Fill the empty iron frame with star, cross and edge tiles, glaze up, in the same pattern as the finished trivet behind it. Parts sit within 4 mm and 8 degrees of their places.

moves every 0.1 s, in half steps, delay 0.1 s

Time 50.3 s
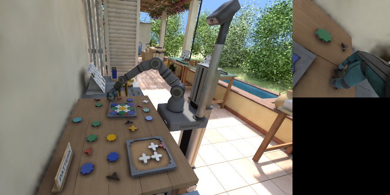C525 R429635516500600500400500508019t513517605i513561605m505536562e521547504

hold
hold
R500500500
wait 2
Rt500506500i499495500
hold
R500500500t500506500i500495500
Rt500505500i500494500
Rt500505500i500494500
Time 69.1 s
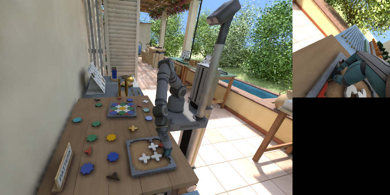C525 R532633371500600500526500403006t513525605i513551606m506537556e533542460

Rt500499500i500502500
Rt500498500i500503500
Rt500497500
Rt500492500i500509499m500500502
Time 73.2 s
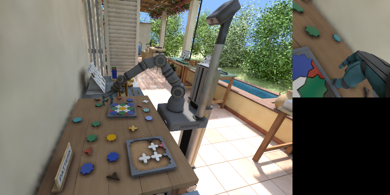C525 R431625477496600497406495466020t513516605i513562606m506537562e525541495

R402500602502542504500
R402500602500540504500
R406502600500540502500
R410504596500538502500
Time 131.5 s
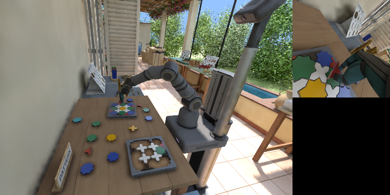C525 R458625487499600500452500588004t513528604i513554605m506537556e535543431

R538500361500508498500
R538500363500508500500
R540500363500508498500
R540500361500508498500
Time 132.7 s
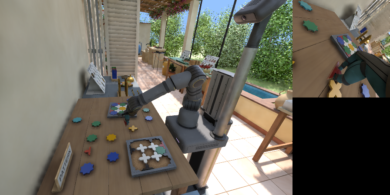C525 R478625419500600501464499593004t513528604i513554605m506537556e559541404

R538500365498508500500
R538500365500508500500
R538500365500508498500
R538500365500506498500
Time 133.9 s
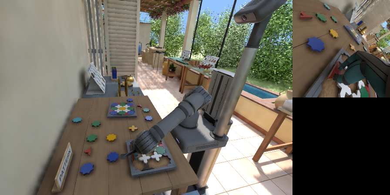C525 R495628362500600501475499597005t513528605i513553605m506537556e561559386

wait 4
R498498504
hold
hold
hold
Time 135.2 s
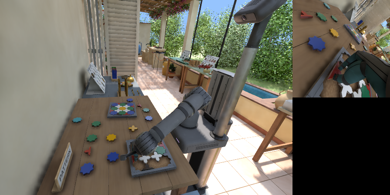C525 R495629362500600501476499597005t513528605i513553605m506537556e561560386

R498522500
R496518500
hold
R498504502
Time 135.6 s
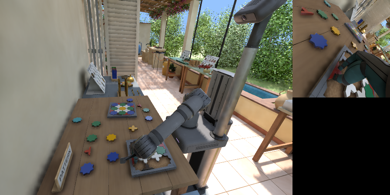C525 R494632361500600501477499597005t513528605i513553605m506537556e560562385

R500500502498500500500
hold
hold
hold
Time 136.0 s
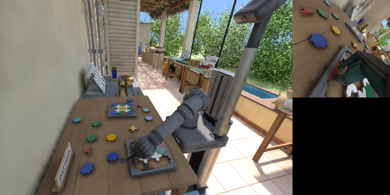C525 R494633361500600500477500597005t512528605i513553605m506537556e560562385

Rt500503499i500497499
Rt501500500i500499500
R498500502t500499500i500501500
Rt500498500i500502500
Rt500498500i500503500
Rt500497500i500503500
Rt500491500i500508500m500500502
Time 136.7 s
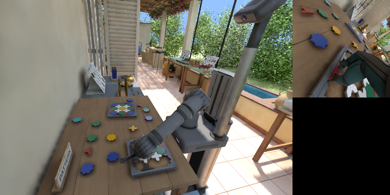C525 R494633361500600500477500597008t512526605i513556605m506537556e560562385

Ri500505500m500501503
Rm500500505
hold
Rm500499503
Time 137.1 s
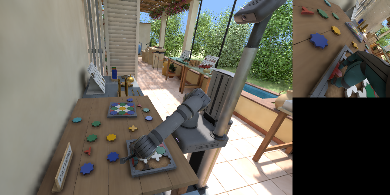C525 R494633361500600500477500597019t512518605i513562605m506538559e560562385

Rm500499502
R500490502
R500478502
R500466512
R499462532
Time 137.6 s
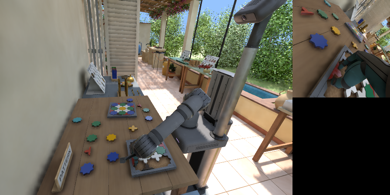C525 R494632361500600500477500597020t512517605i513562605m506536562e560561385

R498466560
R497474590500498500500
R498482614
R498490632
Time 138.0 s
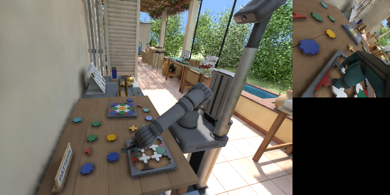C525 R494626369500600500477500597020t512517605i513562605m506536562e563554389

R500494640502496498500
R497498644
R497498644502496500500
R497498644
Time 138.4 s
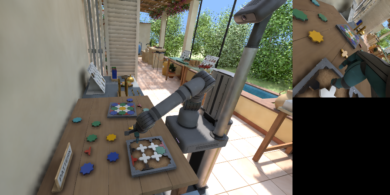C525 R494625391500600500475500597020t512517605i513562605m506536562e566543398

R497500644500498500500
R498500642500498500500
R498500642500496500500
R498500642
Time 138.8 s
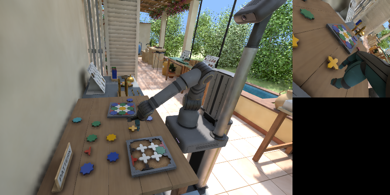C525 R493625415500600500473500596020t512517605i513562605m506536562e567536408

R497500644
R497500644502498500500
R498500642
R500500642502496500500
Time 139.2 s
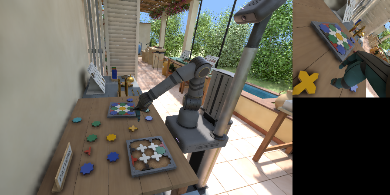C525 R493625438500600499472500596020t512517605i513562605m506536562e566531417

R500500642
R498498642500496500500
R498498642
R496498642
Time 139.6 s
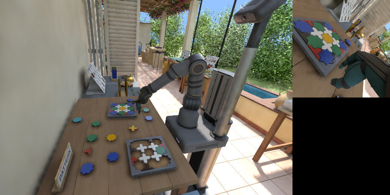C525 R493625462500600500470500595020t512517605i513562605m506536562e564530424

R498502640502498500500
R496504634
R498508620502496500500
R497508598
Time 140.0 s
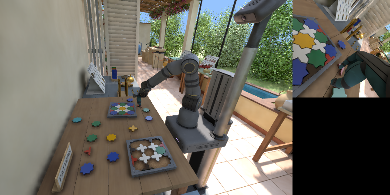C525 R492625484500600500469501595020t512517605i513562605m506536562e557531429

R498508568
hold
hold
hold
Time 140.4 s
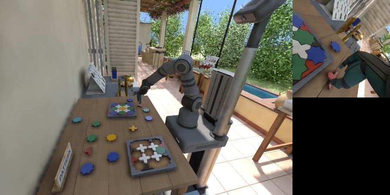C525 R492626498500600500467500595020t512517605i513562605m506536562e551532433

hold
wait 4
R498500498
hold
hold
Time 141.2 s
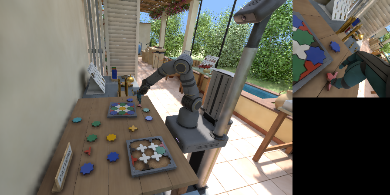C525 R492626498500600500468500595020t512517605i513562605m506536562e551532433

hold
R500514502
R500528502
R500540500
R500542500
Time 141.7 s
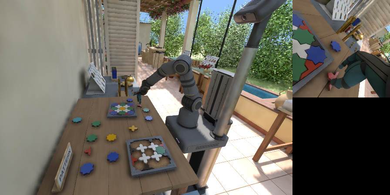C525 R492628498500600500468500595020t512517605i513562605m506536562e549533433

R500536500
R500528500
R500516500
hold
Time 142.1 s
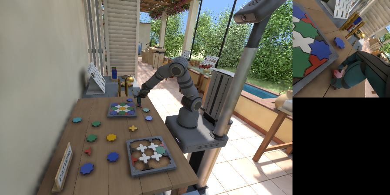C525 R492634498500600500468500595020t512517605i513562605m506536562e544536432

hold
hold
Rt500504500i500497500
Rt500507500i500495500
Ri500495500
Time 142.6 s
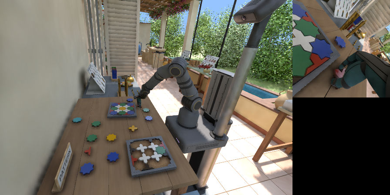C525 R492635498500600500468500595017t512518605i513560605m506536562e544536431

Rt500506500i500495500
Rt500505500i500495500
Rt500506500i500495500
Rt500506500i500495500
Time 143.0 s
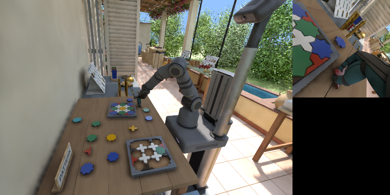C525 R492635498500600500468500595007t513525605i513554605m506536562e544536431

Rt500502499i500498499
Rt501505498i501494498m500500499
Rt501506498m500500497
R500498502t501507498
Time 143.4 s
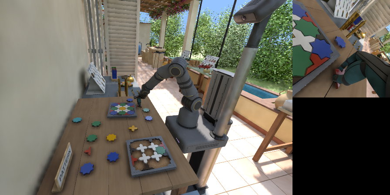C525 R492635498500600500468500595005t513527605i513553605m506536562e544536431

R500486502i501494499m500500497
R498470498m500500497
R497456484500492500500
R493450466500484500500
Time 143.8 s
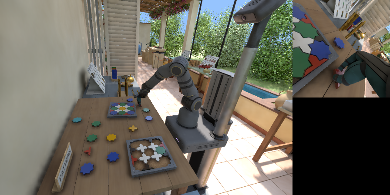C525 R492633498500600500467500595005t513527605i513553606m506537558e545536432

R490456440500474500500
R487468418500466500500m500500499
R485480399500458500500
R485490389500454500500
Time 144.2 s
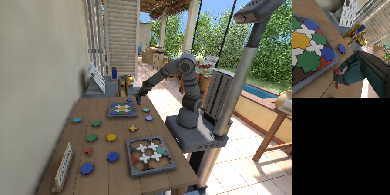C525 R491626488500600501454499589005t513527605i513553606m506537557e555531431

R486496381498452500500
R488500378498452500500e553484526
R490500378498452498500
R492500380500454498500e537492523
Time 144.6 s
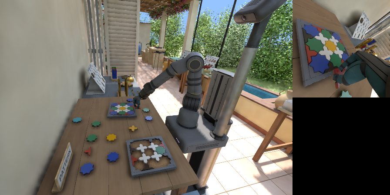C525 R488625468499600500432499573005t513528605i513553606m506537556e565528432

R496500378500454498500
R500500372500452500500
R504500368498452500500
R508500366498450500500
